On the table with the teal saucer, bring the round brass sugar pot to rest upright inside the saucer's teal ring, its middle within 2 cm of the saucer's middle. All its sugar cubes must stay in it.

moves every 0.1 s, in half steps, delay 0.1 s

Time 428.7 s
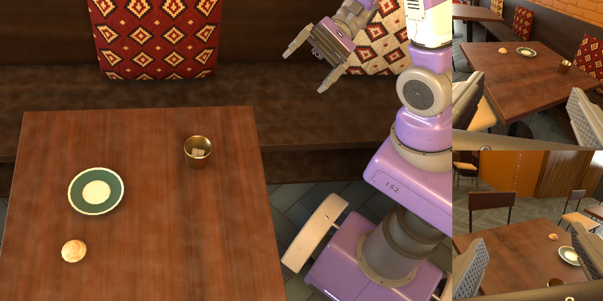C555 R556677423440510421425459552094e590601445 L596689294414514550550497587094e682622293

hold
R492506500501502496500
R479514499503504491500
R462526496505508486500
R449538495508512480500
R438548495509516476500
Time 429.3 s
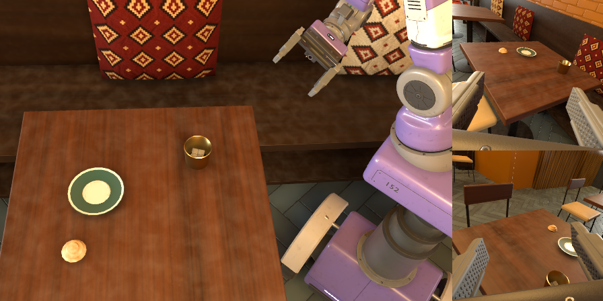C555 R547684422437521426424466555094e589600443 L596689294414514550550497587094e682622293

R431554494509518473500
R428558494509518470500
R428560494511518469500
R429562496512518467500
R431562494511518469500
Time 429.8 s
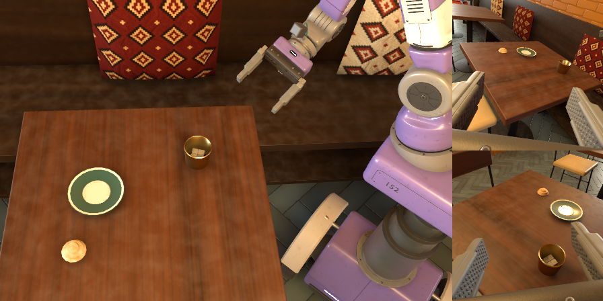C555 R529699420435544438426481564094e584602442 L596689294414514550550497587094e682622293

R433564494512520470500
R436568494512520470500
R440570493511518469500
R445572491511518469500
R452570490512518470500
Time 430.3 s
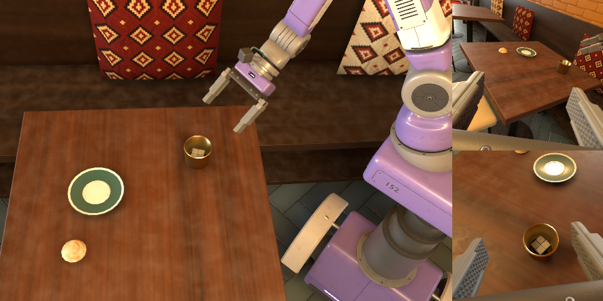C555 R510719418443569455435496576094e574609441 L596689294414514550550497587094e682622293

R462564491511516474500
R474552492508512480500
R483540495505508486500
R491524497504504493500
R499508499503502497500
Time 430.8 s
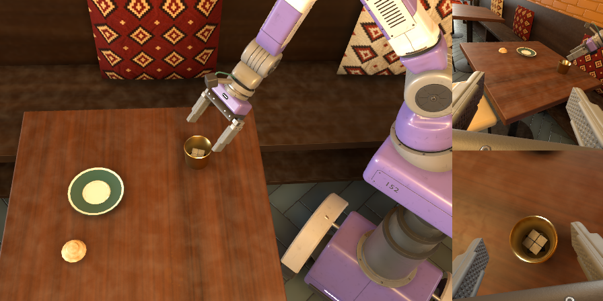C555 R505730416450578463441500581094e565616439 L596689294414514550550497587094e682622293

R500500500
hold
hold
R496510499
R491526494e482522507
R484544490
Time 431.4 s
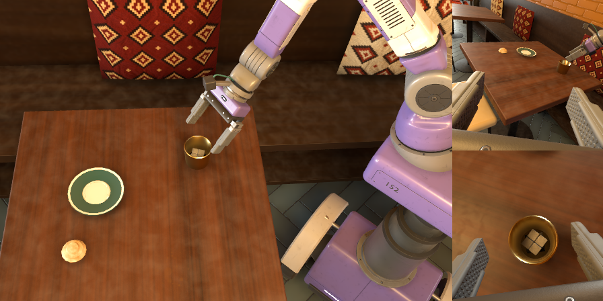C555 R504732416450579464441500581094e563618439 L596689294414514550550497587094e682622293

R480560489
R480562486
R481554488
R486542492
R490530493
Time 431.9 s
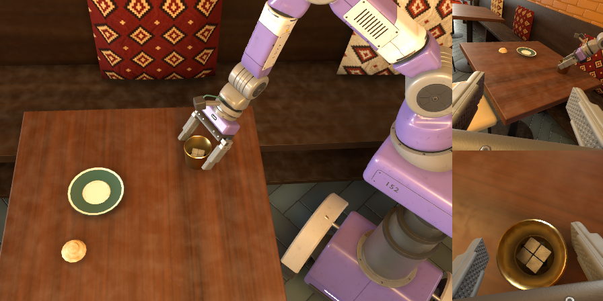C555 R499746413450579464441500581094e553631438 L596690294414514550550497587094e682622293

R493516496
hold
hold
R501500501500500500460
R500500500500500500460
R500500500500500500460
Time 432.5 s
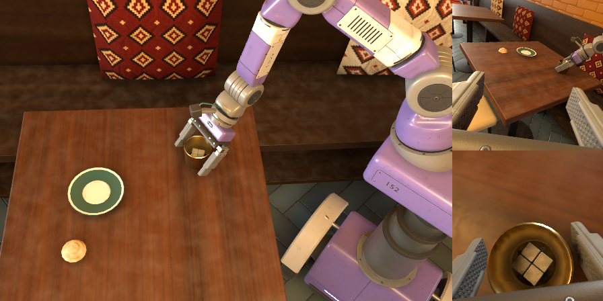C555 R498750412450579464441500581094e552633437 L596689294414514550550497587094e682622293

hold
R500500500500500500460
R500500500500500500460
R500500500500500500490
R500500500500500500490
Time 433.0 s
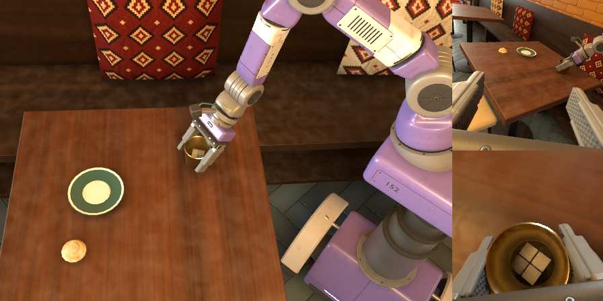C555 R498749412450579464441500581069e552632437 L596689294414514550550497587094e682622293

R500498500500500500490
R500486500
R500470500
R499446499
R496430496
R491436494
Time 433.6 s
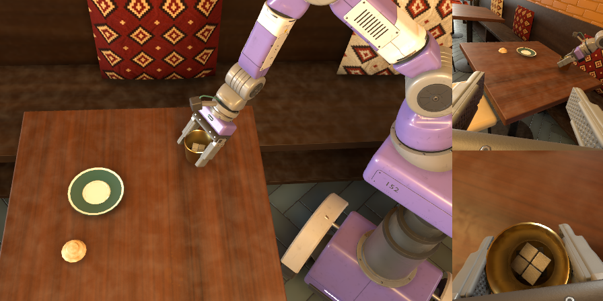C555 R498739412450579464441500581069e557624438 L596689294414514550550497587094e682622293

R491458497
R493480499
hold
hold
R499500499
R484498493500504500500
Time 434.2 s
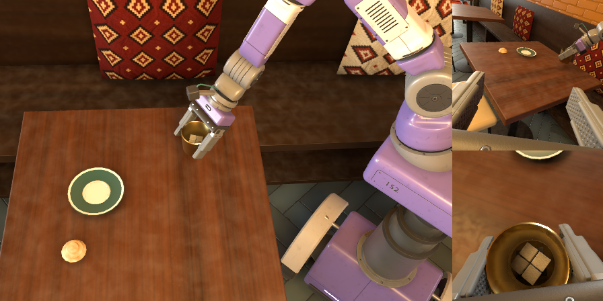C555 R496733411450579464441500581069e560621438 L596689294414514550550497587094e682622293

R464496485500508500500
R444496477500512500500
R429496473500516500500e477526486
R417496467500518500500
R410496466500520500500
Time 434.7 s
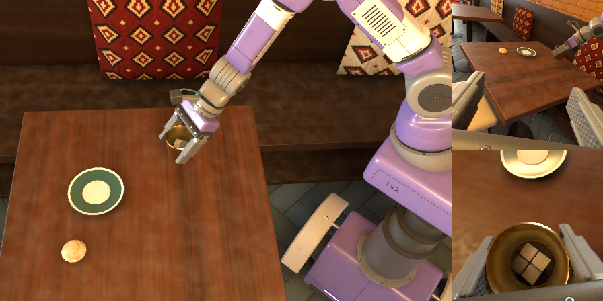C555 R483733406447579469450500587069e555626435 L596690294414514550550497587094e682622293

R407496463500520500500
R409500465501520501500
R410502466501520501500
R409504465499520501500
R409510465499520501500
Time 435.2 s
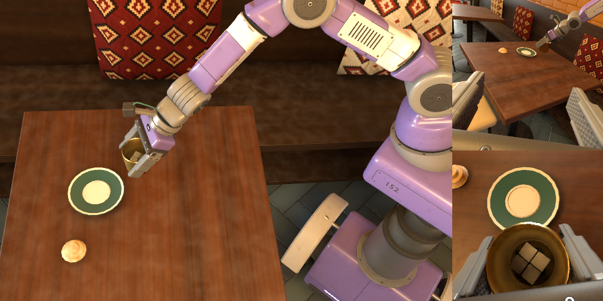C555 R458733396442579480467500594069e545642428 L596689294414514550550497587094e682622293

R410518466501518501500
R425530469501514501500
R444540477501508501500
R467540488500504503500
R487536496
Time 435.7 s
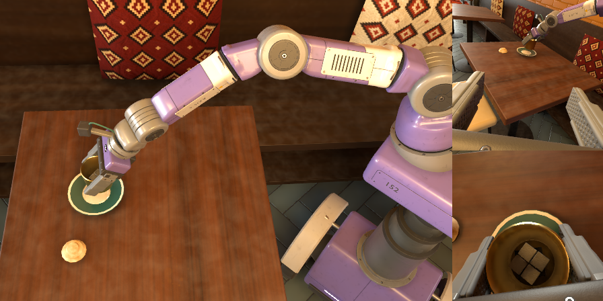C555 R439741388440579487479500598069e539666417 L596690294414514550550497587094e682622293

R496526499
R499516499
hold
hold
hold
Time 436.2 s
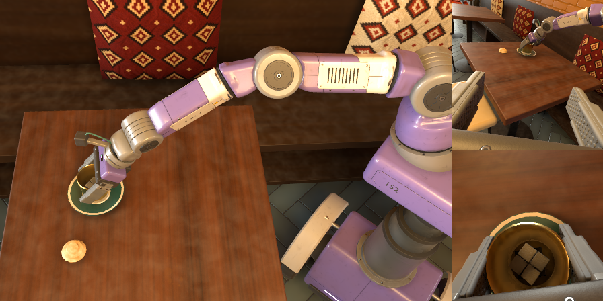C555 R438746388439579487479500598069e539670415 L596689294414514550550497587094e682622293

R500502500500500500525
hold
hold
hold
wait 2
R501496501
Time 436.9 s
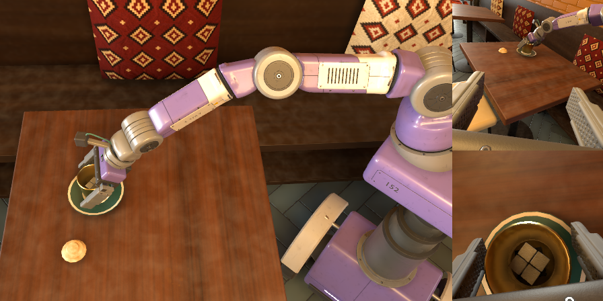C555 R438746388439579487479500598094e539671415 L596689294414514550550497587094e682622293

R507482501
R516462504
R527436507
R538418509
R547412509e529384519
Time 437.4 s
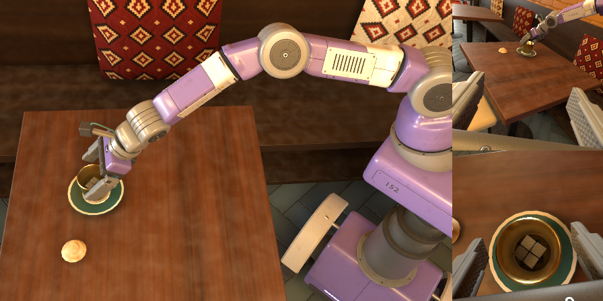C555 R445731390439578487479500598094e541652420 L596689294414514550550497587094e682622293

R550416509e533396515
R540432508e530422512
R528452505e523448508
R516476501
hold
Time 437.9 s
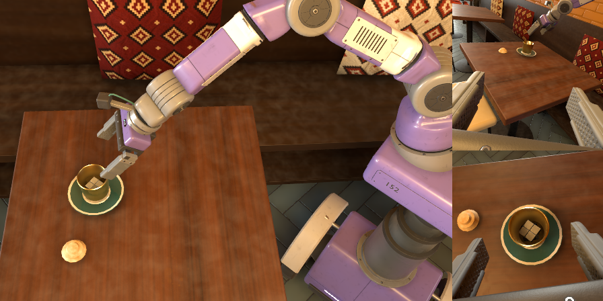C555 R453717391439578487479500598094e548633422 L596689294414514550550497587094e682622293

hold
hold
hold
hold
hold
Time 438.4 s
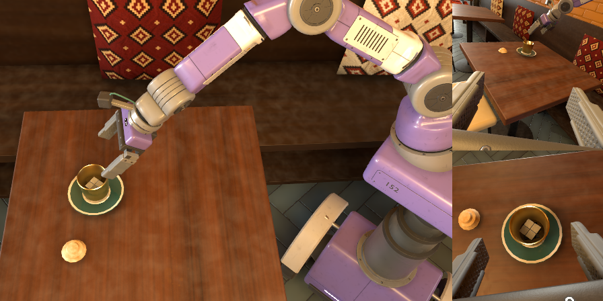C555 R453717391439579487479500598094e548633422 L596689294414514550550497587094e682622293

hold
hold
hold
hold
hold
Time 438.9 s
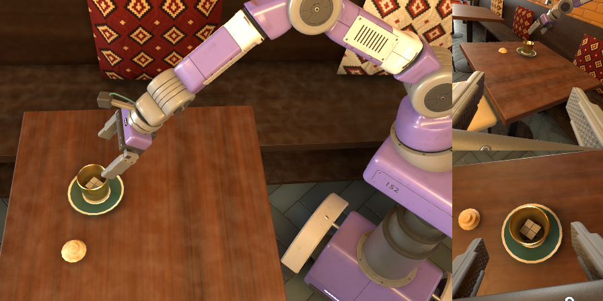C555 R453717391439579487479500598094e548633422 L596689294414514550550497587094e682622293

done
